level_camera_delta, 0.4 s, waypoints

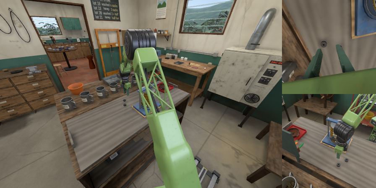R -149 565 866, 0 100 0, 67 0 -74, 42. Base. Head -10 33. Camera 681, 0 55 84, 100 0 0

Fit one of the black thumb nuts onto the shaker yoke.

R471561513500500500500 B500501500
